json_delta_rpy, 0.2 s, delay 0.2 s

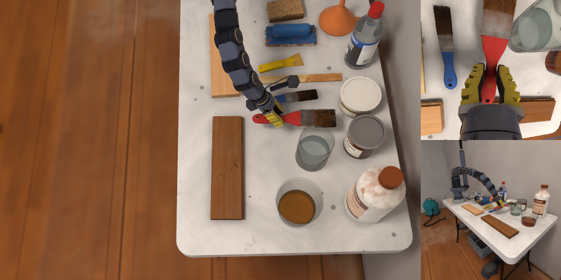R 334 525 826, -24 43 -87, 71 69 15, 17. Camera 758 820 1902, -21 -33 -92, -70 71 -9

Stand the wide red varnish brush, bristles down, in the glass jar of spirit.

{"arm": {"position": {"x": 0.1, "y": 1.5, "z": 27.5}, "rotation": {"roll": 2.9, "pitch": -3.1, "yaw": 2.7}, "grip": 0.10}}
